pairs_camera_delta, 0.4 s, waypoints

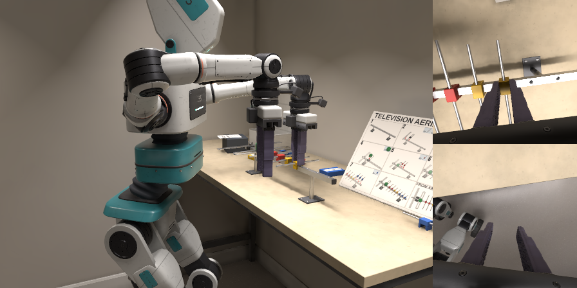R 123 64 996, 1 98 21, 13 21 -97, 46. L 279 58 1324, 2 98 21, 41 19 -89, 19. Base. Camera 452, -1 -98 -21

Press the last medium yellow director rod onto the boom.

R: position x=+0 y=+0 z=+0 rotation rx=-0.2 ry=-0.4 rz=-0.4 | L: rotation rx=-0.3 ry=+0.5 rz=+0.2 grip=+15 | base forward=+0 left=+0 turn_left=+0.0
